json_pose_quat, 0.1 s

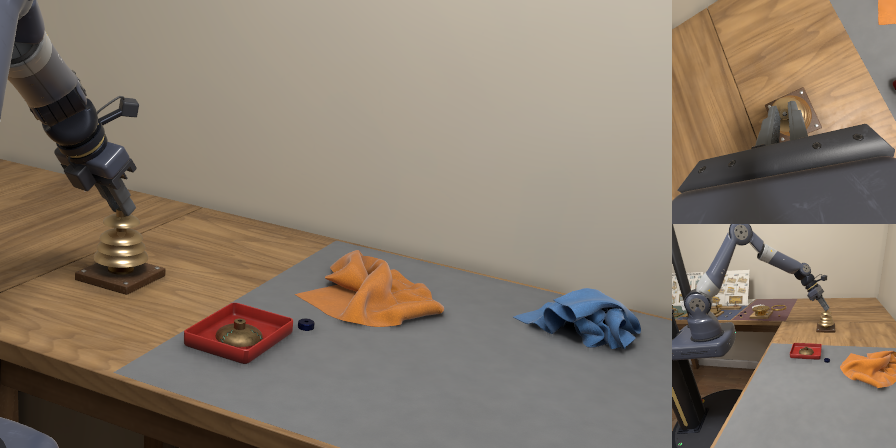R 683 72 922, 52 -21 -83, -38 -92 0, 15. Base. Camera -688 -541 1403, 93 19 -31, 22 -97 8
{"arm": {"position": [0.683, 0.072, 0.922], "rotation": [0.056, 0.937, -0.187, 0.290], "gripper": 0.015}, "base": [0.000, 0.000, 0.000]}

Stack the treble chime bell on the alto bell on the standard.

{"arm": {"position": [0.682, 0.072, 0.912], "rotation": [0.056, 0.937, -0.186, 0.290], "gripper": 0.000}}
